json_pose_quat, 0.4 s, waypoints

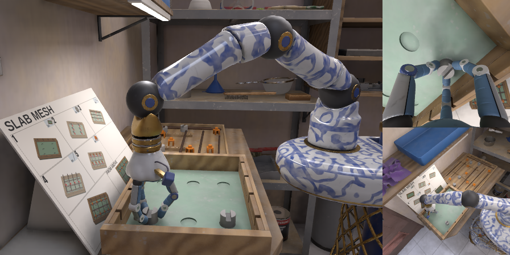R 569 327 35, -1 0 -100, 99 11 -1, 27, tips 0 -22 145, 18 11 145, -18 11 145. Base. Camera 449 910 390, 5 -96 -26, -100 -5 1
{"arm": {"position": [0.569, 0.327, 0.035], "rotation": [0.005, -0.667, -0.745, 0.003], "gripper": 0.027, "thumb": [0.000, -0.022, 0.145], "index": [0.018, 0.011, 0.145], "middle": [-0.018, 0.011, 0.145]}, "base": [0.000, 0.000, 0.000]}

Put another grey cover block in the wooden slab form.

{"arm": {"position": [0.569, 0.327, 0.032], "rotation": [0.007, -0.664, -0.748, -0.002], "gripper": 0.032, "thumb": [0.000, -0.026, 0.145], "index": [0.020, 0.012, 0.146], "middle": [-0.020, 0.013, 0.145]}}
